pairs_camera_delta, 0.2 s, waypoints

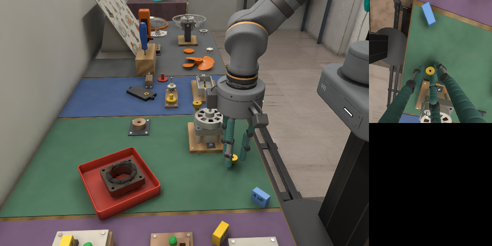R 119 80 704, 0 83 56, -49 49 -72, 35. Base. Camera 489, -1 -83 -56

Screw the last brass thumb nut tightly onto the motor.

position x=+1 y=+2 z=+1 rotation rx=+0.0 ry=+0.0 rz=+0.1
